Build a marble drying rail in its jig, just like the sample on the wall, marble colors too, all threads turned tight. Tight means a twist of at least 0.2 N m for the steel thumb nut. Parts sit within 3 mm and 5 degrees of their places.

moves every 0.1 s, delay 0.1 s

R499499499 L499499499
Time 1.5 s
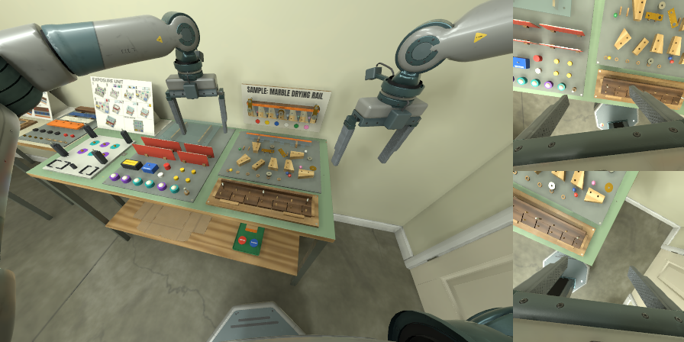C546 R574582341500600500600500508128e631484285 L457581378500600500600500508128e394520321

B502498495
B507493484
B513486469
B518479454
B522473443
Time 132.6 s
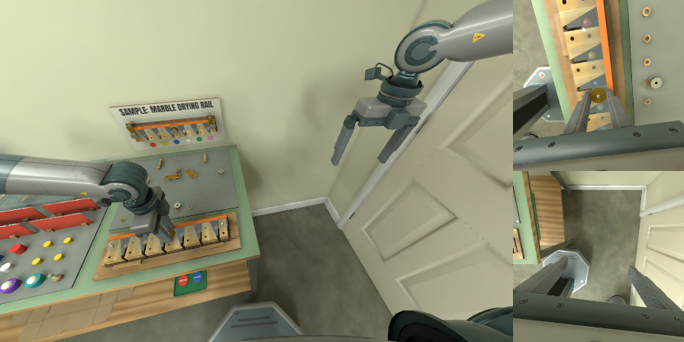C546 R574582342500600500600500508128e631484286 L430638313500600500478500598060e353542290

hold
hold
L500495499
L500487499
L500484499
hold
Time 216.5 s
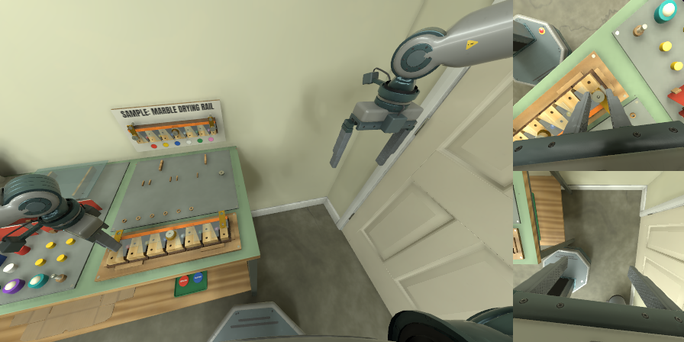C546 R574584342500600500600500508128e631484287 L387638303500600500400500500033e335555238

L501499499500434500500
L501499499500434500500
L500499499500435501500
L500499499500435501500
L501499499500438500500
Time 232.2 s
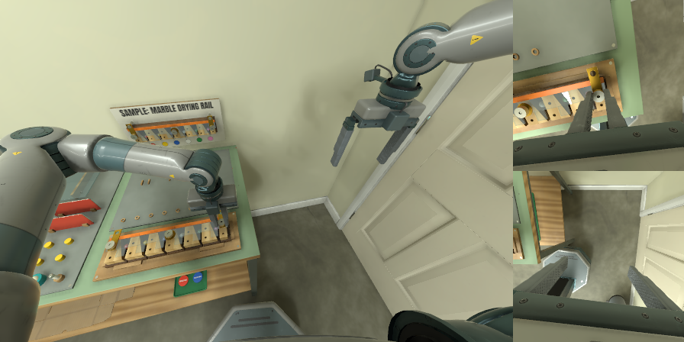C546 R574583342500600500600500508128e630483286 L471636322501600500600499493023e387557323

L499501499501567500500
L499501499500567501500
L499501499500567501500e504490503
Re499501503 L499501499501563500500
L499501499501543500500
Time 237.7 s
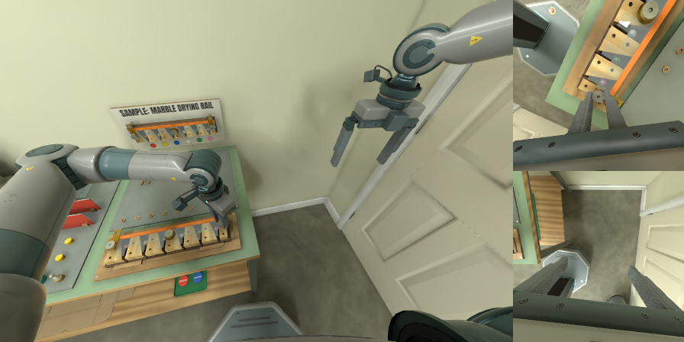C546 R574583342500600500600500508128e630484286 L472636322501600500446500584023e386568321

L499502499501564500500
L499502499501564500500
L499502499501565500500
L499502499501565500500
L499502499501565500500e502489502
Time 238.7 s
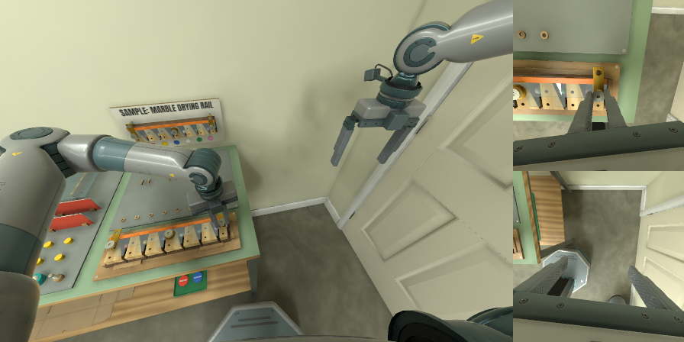C546 R574582342500600500600500508128e630484286 L472636322501600499598499519023e387558323

L499502500501565500500
L499502500501565500500
L499502500501564500500
L499502500502565500500e501493501
L500502500502565500500
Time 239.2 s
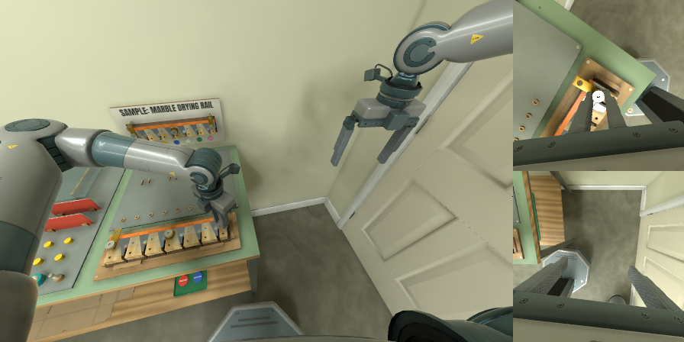C546 R574583342500600500600500508128e630484286 L471636322500600500559500419023e388554323

L500502499501561500500
L500501499501542500500
hold
hold
hold
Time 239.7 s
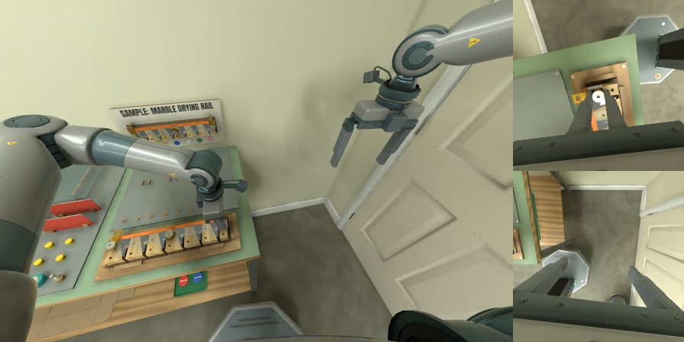C546 R574583342500600500600500508128e630484286 L471637322500600500515500401023e388552323

hold
L500500499500477500510e499502500
L499499499500454500500
L499499499500439500500
L499498499500436499500e498507498
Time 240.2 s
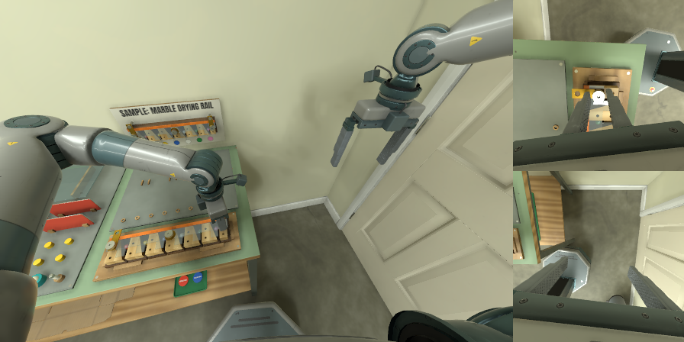C546 R574583342500600500600500508128e630484286 L471636322500600500557500418033e388554323

Re498500502 L499499499500435499500
L499499499500435499500
L500499499499435500500
L500500499499435500500
L500500499499436500500
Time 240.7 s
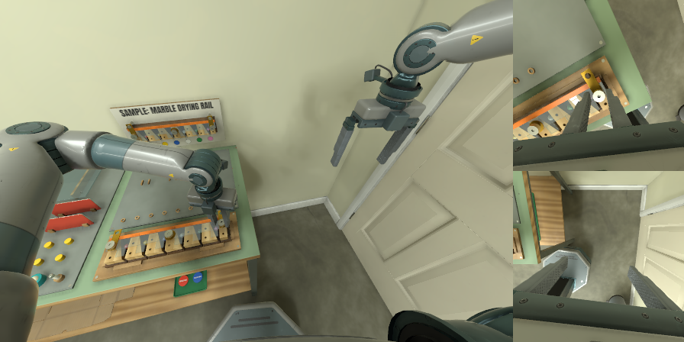C546 R574583342500600500600500508128e630483286 L471636322501600500599499517033e387557323

L499499499500436500500
L499500499500436500500e497510498
L500499499500435500500
L500500499500435499500
L500500499500435499500e500509498
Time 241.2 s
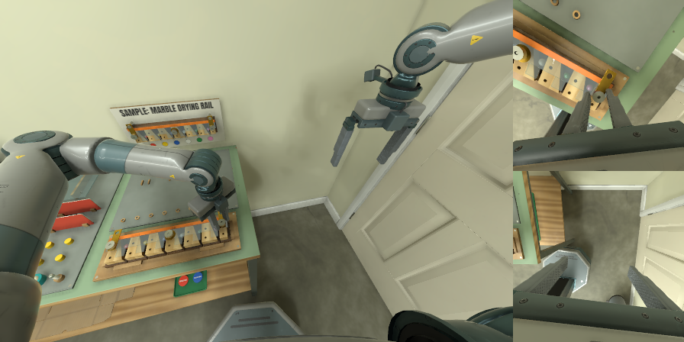C546 R574583342500600500600500508128e630483286 L471636322501600500546500589033e387562322

L499500499500435500500
L499499499500436500500
L500499499500436500500
L499499499500436500500
L500500499500435499500e500510498
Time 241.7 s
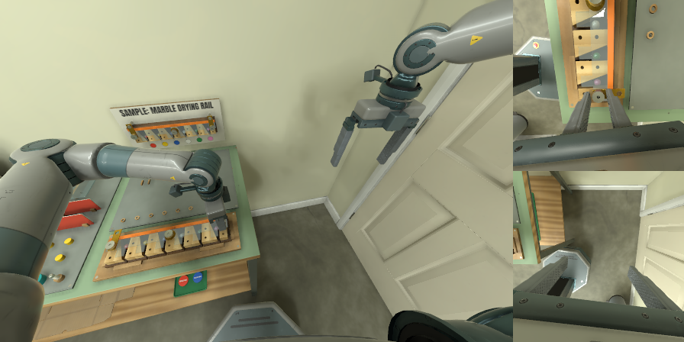C546 R574583342500600500600500508128e630483286 L471636322500600501440500580033e386567321

L499500499500435500500
L499499499500435500500
L500499499499435500500
L500500499500436500500e499511498
L500499499500436500500
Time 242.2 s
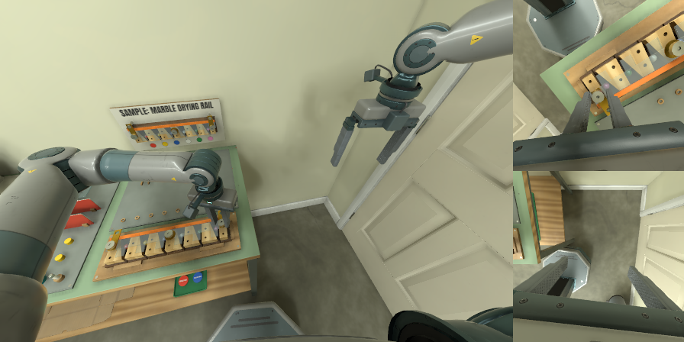C546 R574583342500600500600500508128e630483286 L471636322500600500401500489033e387572320

L499499499500436500500
L499499499500435500500e501510498
L499500499500435500500
L500500499500439500500
L500499499500458500500
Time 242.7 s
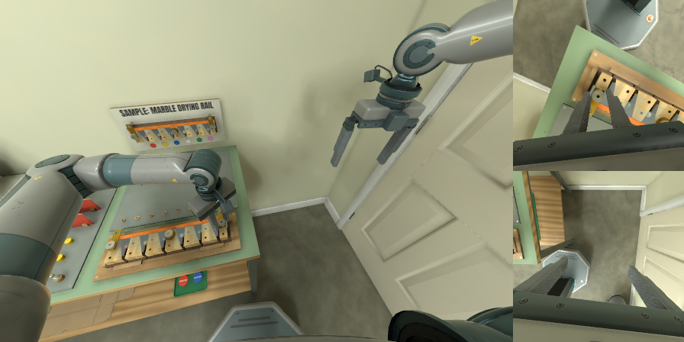C546 R574583342500600500600500508128e630483286 L471636322500600500448500415033e387577319

hold
L499499499
hold
hold
L499500499500523500467
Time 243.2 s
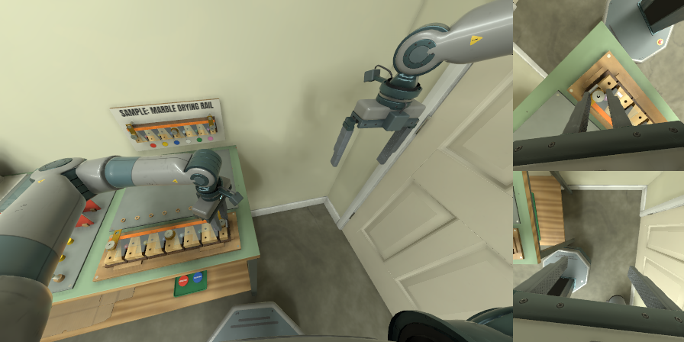C546 R574583342500600500600500508128e630483286 L471636322500600500462500407032e387578319

L499500499500546500500e498489502
L499500498500560500500
L499501498501564500500
L499501498501565500500
L499502498500565500500e498488502
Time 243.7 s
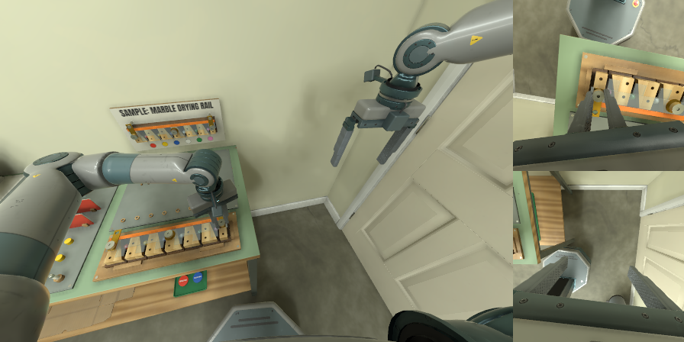C546 R574583342500600500600500508128e630483286 L471636322500600501403500477023e387573320

L499502498500564500500
L499502498500564500500
L499502498500565500500
L498502498501565500500
L498502498501565500500e499489501
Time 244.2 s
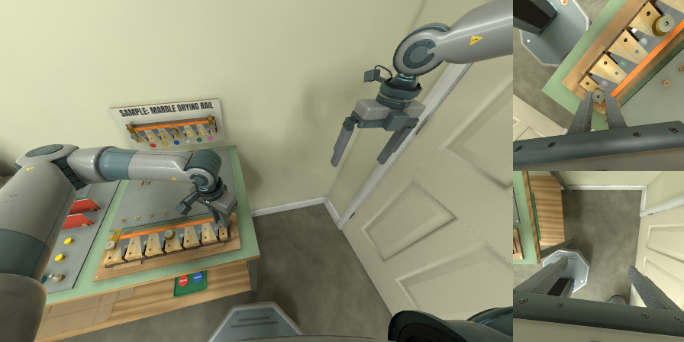C546 R574583342500600500600500508128e630483286 L472636322501600501423500564023e386568321

L498502498501564501500
L498502498500564501500
L498502498500565501500
L498502498501565501500
L498501499501565501500e500490502
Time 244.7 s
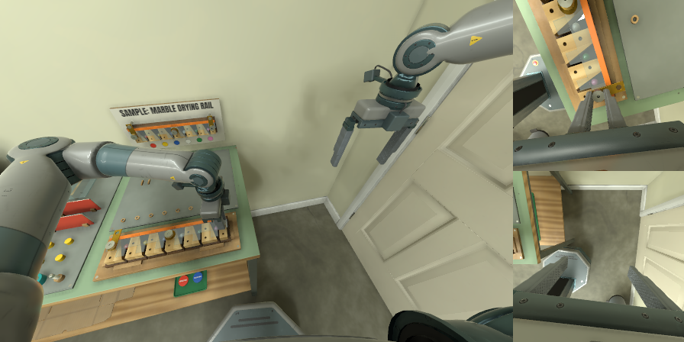C546 R574583342500600500600500508128e630483286 L472636322501600500525499597023e386564322

L498501499501564501500
L498501499501564501500
L498501499501565500500e500489501
L498501499501565500500
L498501499501565500500
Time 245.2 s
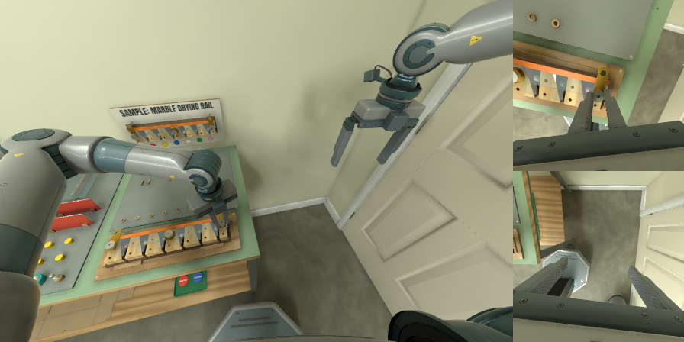C546 R574583342500600500600500508128e630483286 L472637322501600500592499539023e387559322

L498501499501564500500
L498501500501564500500e501491501
L498501500501565500500
L499501500501565500500
L499501500501565500500
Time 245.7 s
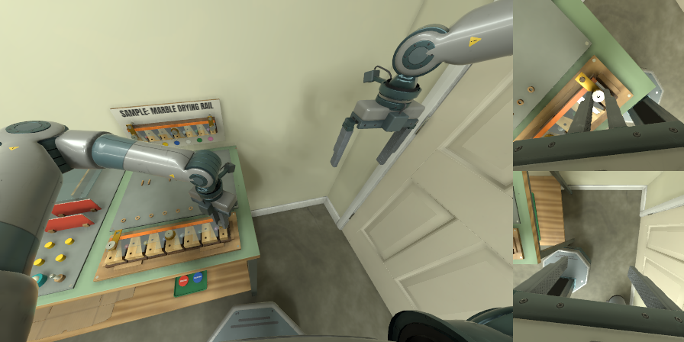C546 R574583342500600500600500508128e630484286 L471637322501600499574499433023e387555323

L499501499501564500500e503491502
L499501499502561500500
L499501499501542500500
hold
hold
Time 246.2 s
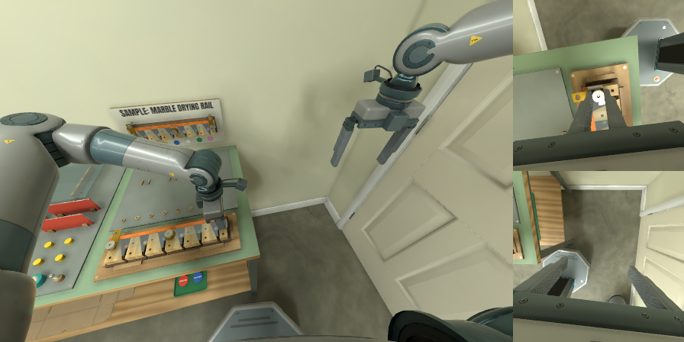C546 R574583342500600500600500508128e630483286 L471637322500600500517500401023e388551323

L499501499501501500500
hold
hold
L499500499500477500510
L499499499500454500500e498506499
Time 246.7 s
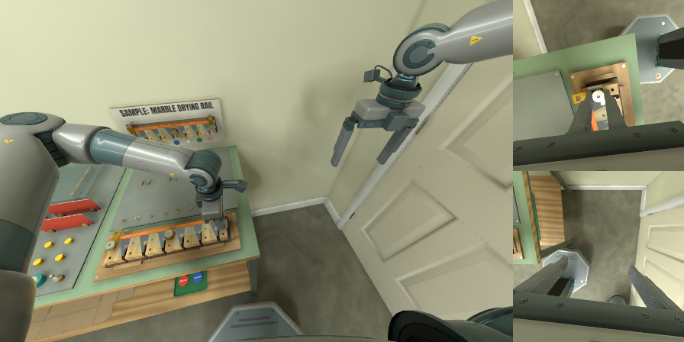C546 R574583342500600500600500508128e630483286 L471637322500600500522500402033e388551323

L499498499500438500500
L500498499500435500500e497508499
L500499498500435500500
L500500499500436500500e497509499
L500499499500436499500
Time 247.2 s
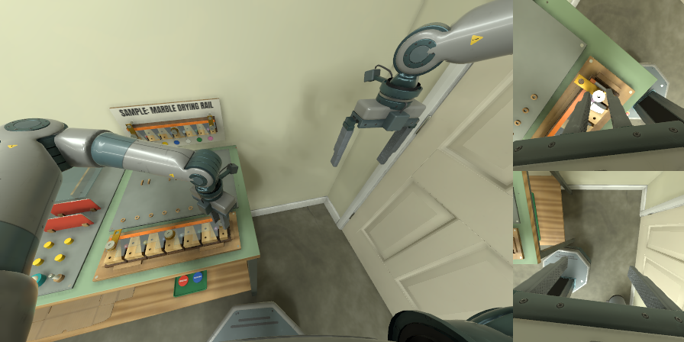C546 R574583342500600500600500508128e630483286 L471636322500600500597500476033e388555323

L499500499499435499500e496508497
L499500499499435499500
L499499500500435500500
L500500499500436500500
L500499499500436500500e499510499
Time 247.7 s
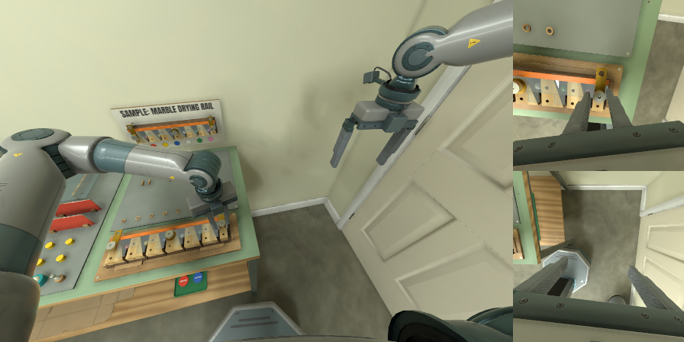C546 R574584342500600500600500508128e630484286 L471637322501600500571499571033e387561322

L500499499499436500500
L500499498499435500500
L500499499500435500500e499509499
L499500499500435500500
L499500499500436500500
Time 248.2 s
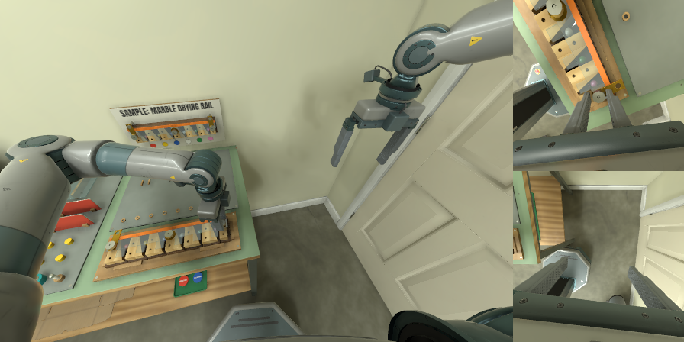C546 R574583342500600500600500508128e630483286 L471636322500600500486500599033e387564321

L499500499500436500500e498510498
L499499499500435500500
L500499499500435500500
L500499499500435500500e499511498
L500500499500436500500
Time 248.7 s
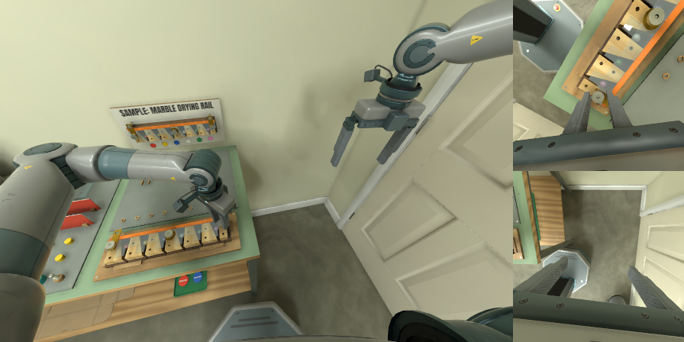C546 R574583342500600500600500508128e630483286 L471636322500600500404500529033e386569321

L499500499500436500500
L499500499500436500500e500510498
L500499499500435500500
L500499499500435500500
L500499499500435500500
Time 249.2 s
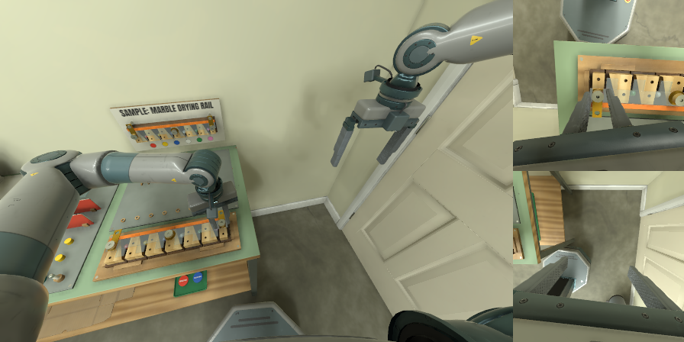C546 R574583342500600500600500508128e630483286 L471636322500600500419500441033e387574320

L499500499500439500500e501509498
L499499499500458500500
hold
hold
hold
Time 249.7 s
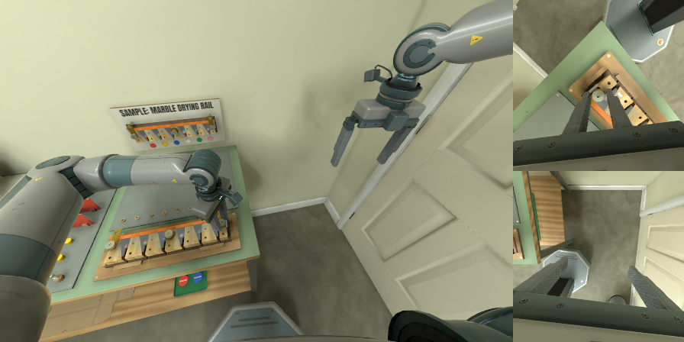C546 R574583342500600500600500508128e630483286 L471636322500600500464500407033e387576319

hold
L499500499500523500467
L499500499500546500500
L499500499500561500500
L499501498501564500500e499489502
L499502498501564500500
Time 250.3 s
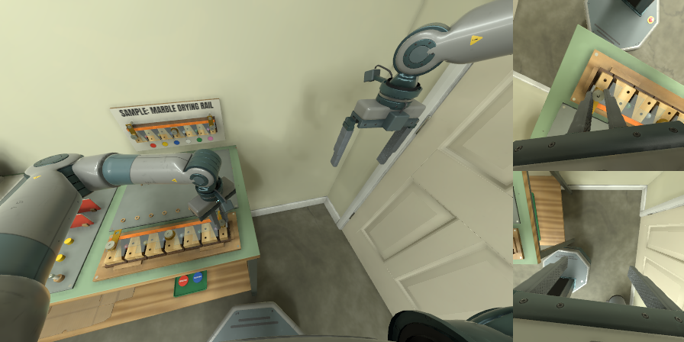C546 R574583342500600500600500508128e630483286 L471636322500600500415500448023e387573320

L499502498501565500500
L499502498500565500500
L499502498500565500500e500488502
L498502498500565500500
L498502498501565501500
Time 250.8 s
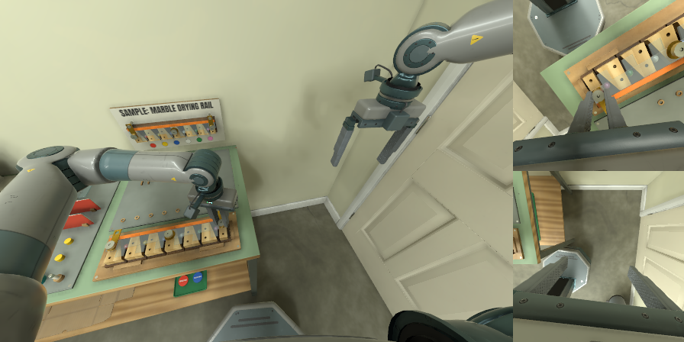C546 R574583342500600500600500508128e630483286 L472636322501600500411501546023e386568321

L498502498501565501500
L498502498501565501500
L497502498500565501500e501489502
L497502498500565501500
L497502498501564501500
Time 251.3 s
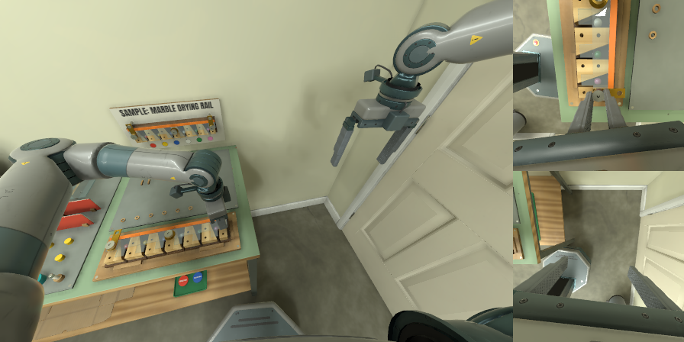C546 R574583342500600500600500508128e630483286 L472636322501600500494500600023e386563322

L497502499501564501500
L497502499501565500500e500488501
L497502499501565501500
L497502499501565501500
L497502499501565501500
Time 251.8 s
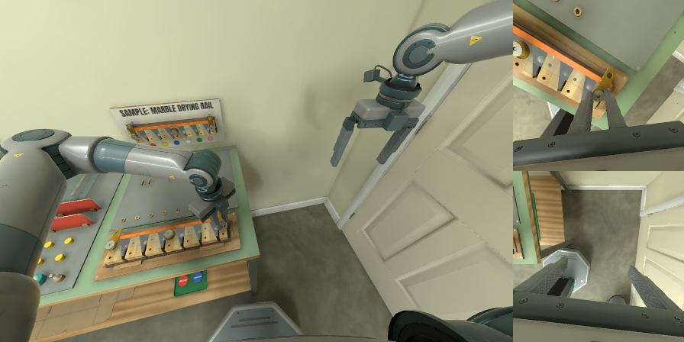C546 R574583342500600500600500508128e630483286 L472637322501600500582499557023e387558323

L497502500501565501500
L497502500501565500500
L498502500501565500500e501490501
Re500501502 L498502500501564500500
L498502500501564501500
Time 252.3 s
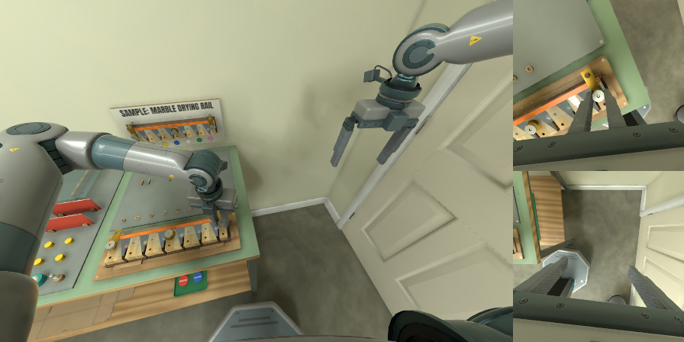C546 R574583342500600500600500508128e630484286 L471637322501600500595499468023e387555323

L498502500501565501500
L499502500501565500500e503491502
L499502500501561500500
L499502500501542500500
hold
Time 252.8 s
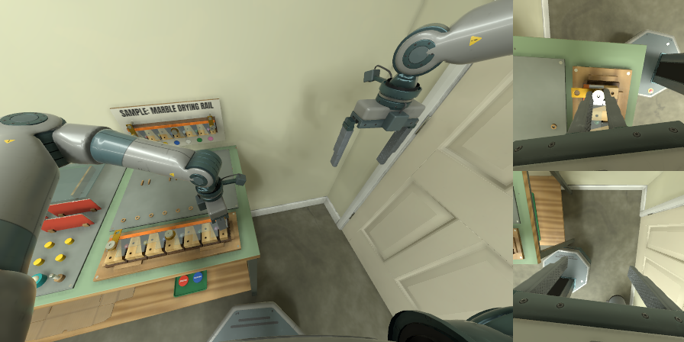C546 R574583342500600500600500508128e630484286 L471637322500600499525499403023e388550324

L499502499501506500500
hold
hold
L499500499500478500510
L500499499500456500500
